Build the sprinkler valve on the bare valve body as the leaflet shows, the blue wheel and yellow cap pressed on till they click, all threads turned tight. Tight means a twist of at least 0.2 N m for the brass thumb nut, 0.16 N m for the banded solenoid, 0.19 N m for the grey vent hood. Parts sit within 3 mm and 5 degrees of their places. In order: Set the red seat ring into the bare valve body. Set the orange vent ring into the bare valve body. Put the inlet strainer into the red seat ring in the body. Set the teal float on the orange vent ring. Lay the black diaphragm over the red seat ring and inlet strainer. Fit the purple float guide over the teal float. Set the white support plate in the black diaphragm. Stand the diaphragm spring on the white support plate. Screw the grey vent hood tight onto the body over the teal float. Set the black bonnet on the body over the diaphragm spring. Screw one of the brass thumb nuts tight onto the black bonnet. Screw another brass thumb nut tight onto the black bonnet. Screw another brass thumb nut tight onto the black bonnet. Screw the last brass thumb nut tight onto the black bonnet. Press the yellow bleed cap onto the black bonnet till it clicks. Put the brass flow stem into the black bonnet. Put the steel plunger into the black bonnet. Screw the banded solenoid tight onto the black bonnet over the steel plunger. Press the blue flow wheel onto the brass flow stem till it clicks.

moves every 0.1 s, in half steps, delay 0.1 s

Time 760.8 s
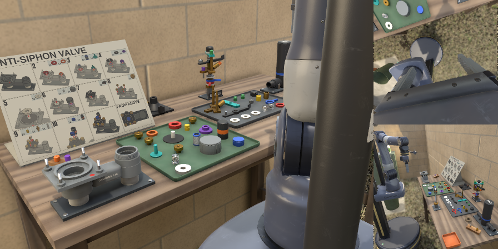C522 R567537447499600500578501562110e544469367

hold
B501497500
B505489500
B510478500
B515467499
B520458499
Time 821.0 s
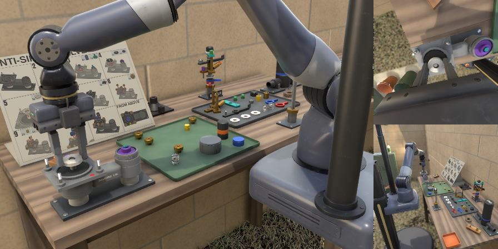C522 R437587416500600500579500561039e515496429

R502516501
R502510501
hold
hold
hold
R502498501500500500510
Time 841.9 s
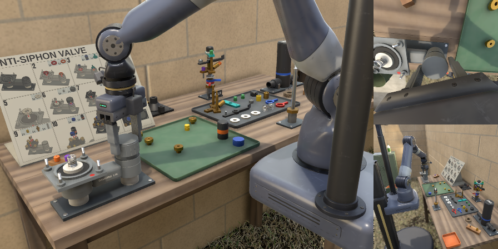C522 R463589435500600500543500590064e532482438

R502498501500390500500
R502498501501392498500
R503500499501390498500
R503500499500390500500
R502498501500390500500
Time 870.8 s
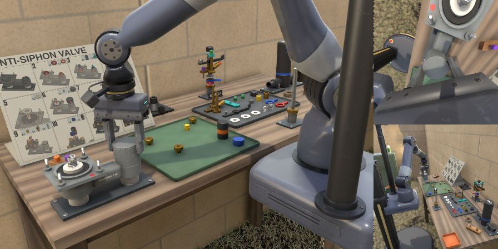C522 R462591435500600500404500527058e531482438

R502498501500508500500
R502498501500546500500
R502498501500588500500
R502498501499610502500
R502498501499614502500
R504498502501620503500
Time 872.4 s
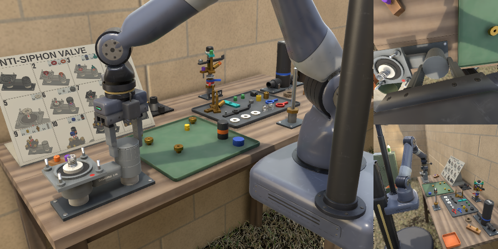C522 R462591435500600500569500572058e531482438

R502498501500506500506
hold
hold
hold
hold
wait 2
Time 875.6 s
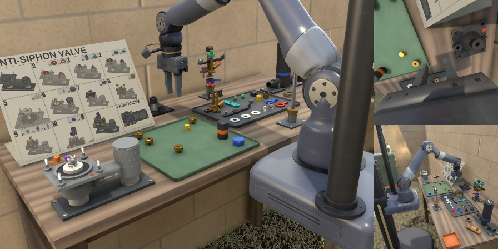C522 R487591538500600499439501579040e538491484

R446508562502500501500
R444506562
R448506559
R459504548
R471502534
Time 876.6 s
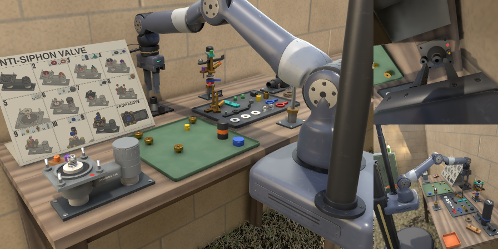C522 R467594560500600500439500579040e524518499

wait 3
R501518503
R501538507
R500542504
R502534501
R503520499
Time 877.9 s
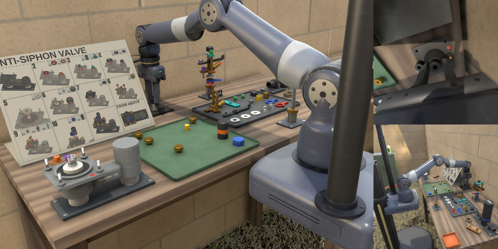C522 R467604561500600500439500579031e522522501

hold
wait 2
R501498498500500500490
R503494499
R507472494
R514450486
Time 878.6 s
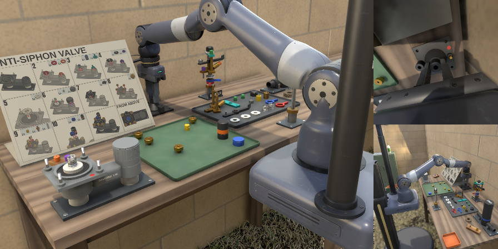C522 R467604561501600500439501579027e522522501

R532444465
R549452444
R558454433
R560456432
R560458432
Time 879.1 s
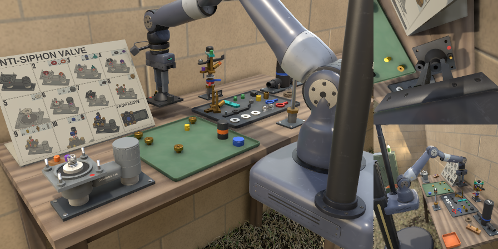C522 R476591550500600500439500579027e531502492

R559458431
R556458432500502500500
R553458429500508500500
R542460420498516499500
R527462414498528499500
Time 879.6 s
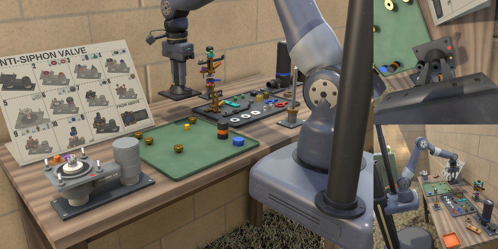C522 R493579529500600500442500582027e545483476

R508468406500544500500
R487474400500558500500
R466482399499570502500
R453488403499578502500
R446490404497582501500
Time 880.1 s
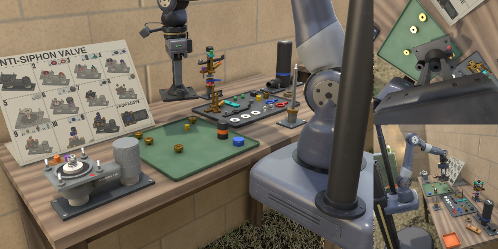C522 R491572505500600501483499599027e552475460

R444492406497582501500
R442492405499584502500
R444492406499582502500
R444492406499582502500
R444492406499584502500
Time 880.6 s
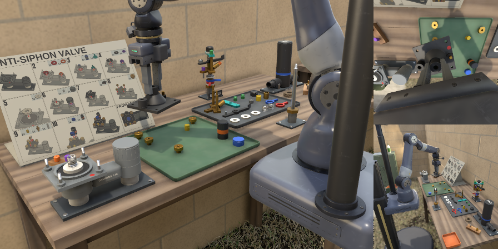C522 R474570476500600500564500577027e548475452

R443490407499584502500
R444490406497584501500
R444492406499584502500
R446492406499584502500
R446492406499582502500
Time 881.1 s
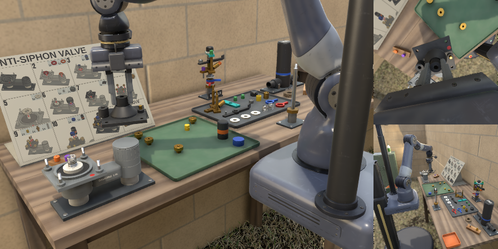C522 R458568450500600501600499508027e538479445

R445490408499582502500
R444490406499584502500
R447492409499582502500
R454496418499574502500
R461502432499562502500
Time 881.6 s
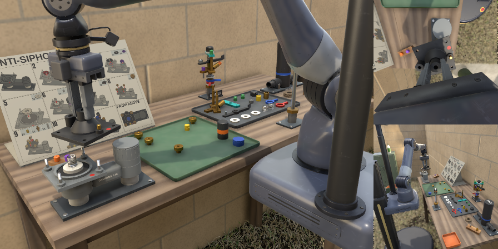C522 R442567424501600500577500437027e525487435

R476516458499538502500
R489526480499520502500
R498518495
hold
hold
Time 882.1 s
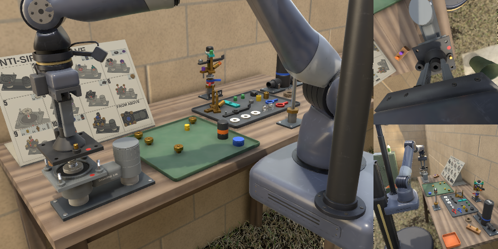C522 R437571416500600500559500419027e519492430

hold
R502510501
R502524501
R502528501
R502522501
R502520501
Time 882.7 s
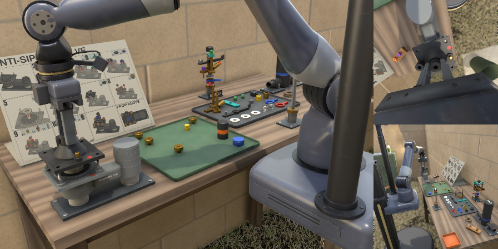C522 R437576416500600500559500419027e518493430

R502520501
R502520501
R502518501
R502510501
hold
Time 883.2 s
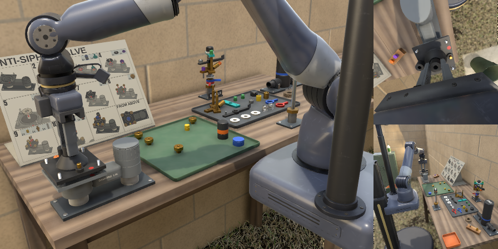C522 R437582416500600500559500419027e516495430

hold
R502500501500500500510
R502500501500500500506
hold
hold
hold
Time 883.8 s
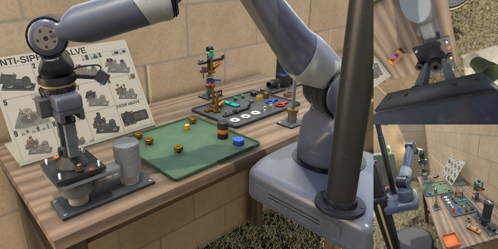C522 R437582416500600500559500419033e516495430

hold
R505474504500496500500
R509452510500488500500
R517458533500464500500
R527478556500436500500
R533496572500420500500
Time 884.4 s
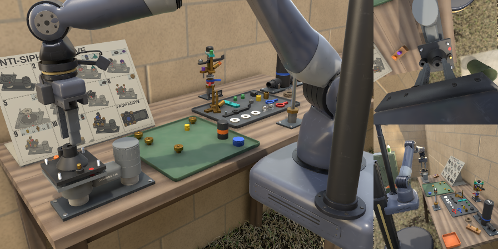C522 R439575419500600500569500428033e519492431

R535506577500410500505
R537516578501408498500
R537524578503408499500
R535528577500408500500
R535528577500408500500
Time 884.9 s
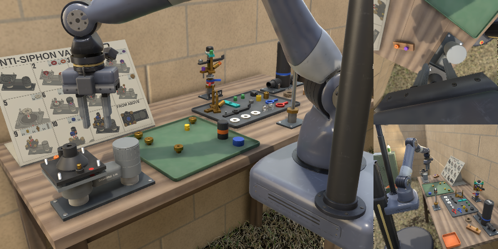C522 R448578440500600500600500502038e526486440

R537532578501408498500
R535536577503410499500
R535540577500410500500
R537542578500408500500
R537542578501408498500
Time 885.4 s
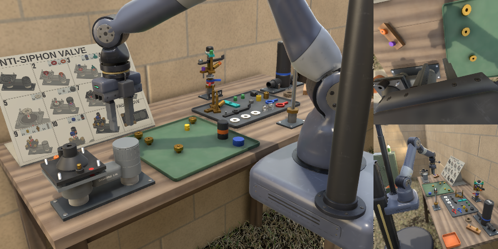C522 R456587459500600500570500571038e529484449

R536540575501410498500
R533538572500414500500
R531536567502420501500
R526528552502438501500
R517516533500460500500
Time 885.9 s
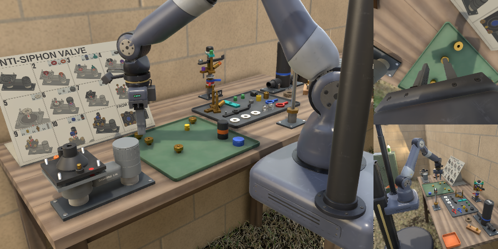C522 R467599482500600500486501599038e528486459

R510506517500480500500
hold
hold
hold
hold
hold
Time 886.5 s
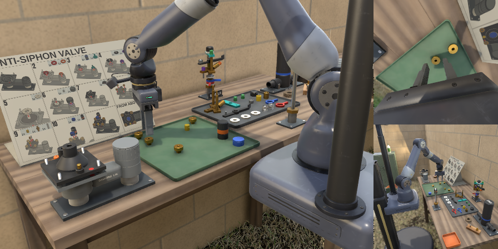C522 R469601486500600500467500595038e528487462

R501498498
hold
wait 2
R502516501
R502532501
R502536501
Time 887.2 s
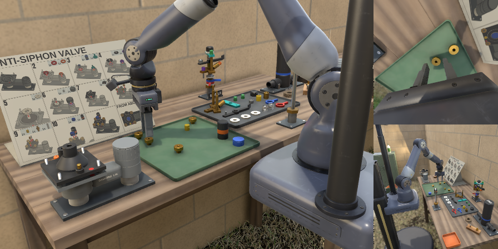C522 R469604486500600500468500595038e528488462

R503526499
R503514499
hold
hold
R502498501500500500479
hold
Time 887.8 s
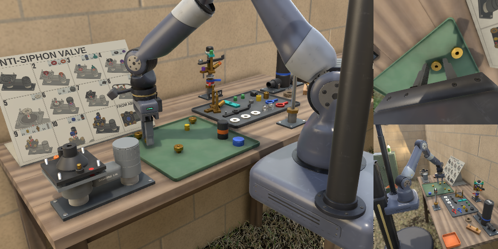C522 R469609486500600500468500595038e524490463

hold
hold
hold
hold
hold
R503498499500500500490
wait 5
R502472496500494500500
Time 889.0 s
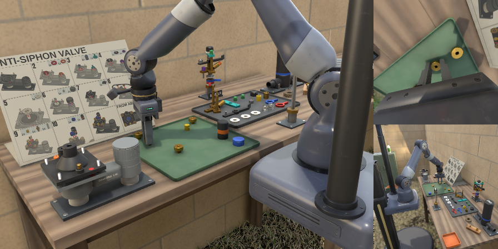C522 R469609486500600500468501595023e524490463

R497446486500484500500
R487438458502460501500
R475440429500434500500
R469440414500418500500
R467440411500414500500
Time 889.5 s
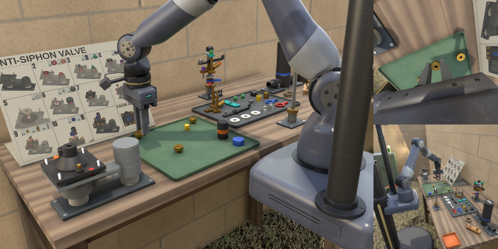C522 R465597477500600500441500581023e529486457

R469440412500414500500
R469442414498414499500
R467446411498412499500
R466454408500410500500
R465464406500410500500
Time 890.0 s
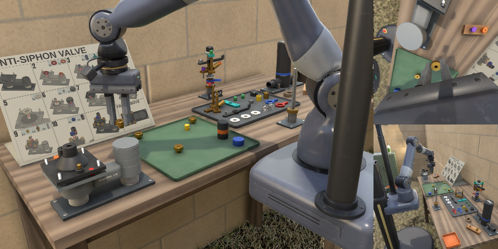C522 R455581453500600500401500510023e530483445

R465472406500408500500
R464478408498408499500
R464480408498408499500
R465478406500408500500
R466478408499410502500
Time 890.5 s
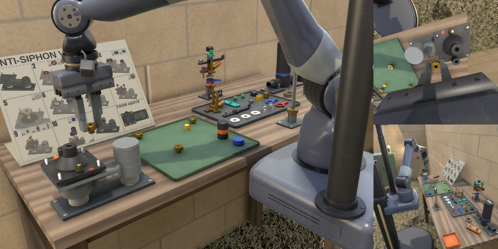C522 R446574429501600500423501436023e524487434

R467480411500412500500
R471486419500420500500
R479508441498440499500
R488530467498464499500
R495538485499484502500
